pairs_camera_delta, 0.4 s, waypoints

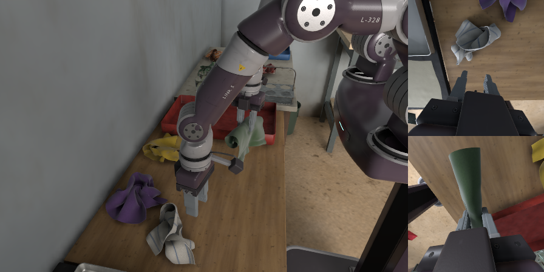R 140 -35 957, 0 84 54, -88 -25 40, 29. L -17 159 678, 0 84 55, 42 -50 76, 40. Base. Camera 1419, -2 -84 -55

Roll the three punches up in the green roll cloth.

R: position x=+10 y=-41 z=+45 rotation rx=+0.9 ry=+10.9 rz=+7.0 grip=-10 | L: position x=+0 y=+0 z=+1 rotation rx=+0.2 ry=+0.2 rz=+0.0 | base forward=+0 left=+0 turn_left=+0.0
